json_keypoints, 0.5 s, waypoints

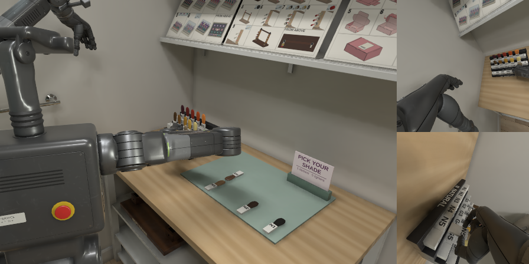R 528 -530 93, 34 -87 -35, 93 37 -1, 10, tips 18 29 107, 18 64 108, 7 45 63, -10 43 55, -22 42 51. L 512 -123 508, 7 -4 -100, -86 50 -8, 96, tips 15 12 123, 21 -106 124, 4 -106 125, -13 -107 122, -28 -104 102. Base. Camera -660 -179 650, 87 -30 -39, -31 -95 3
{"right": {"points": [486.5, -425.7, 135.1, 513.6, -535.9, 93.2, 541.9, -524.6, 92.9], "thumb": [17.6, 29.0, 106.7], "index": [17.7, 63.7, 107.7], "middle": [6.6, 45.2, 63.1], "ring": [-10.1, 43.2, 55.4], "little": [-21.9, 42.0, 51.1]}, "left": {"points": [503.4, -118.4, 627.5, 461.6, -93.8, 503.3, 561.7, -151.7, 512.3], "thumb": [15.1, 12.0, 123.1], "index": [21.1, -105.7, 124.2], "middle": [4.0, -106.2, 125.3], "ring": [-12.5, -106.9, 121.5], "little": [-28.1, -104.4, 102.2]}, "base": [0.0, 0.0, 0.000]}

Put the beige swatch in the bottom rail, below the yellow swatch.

{"right": {"points": [486.0, -425.8, 125.0, 518.4, -534.2, 83.7, 537.0, -526.8, 83.6], "thumb": [17.7, 35.9, 103.7], "index": [19.0, 57.0, 105.0], "middle": [6.6, 45.2, 63.0], "ring": [-10.3, 43.5, 55.2], "little": [-21.5, 41.9, 51.1]}, "left": {"points": [503.2, -118.5, 627.6, 461.5, -93.9, 503.4, 561.6, -151.8, 512.5]}, "base": [0.0, 0.1, 0.000]}
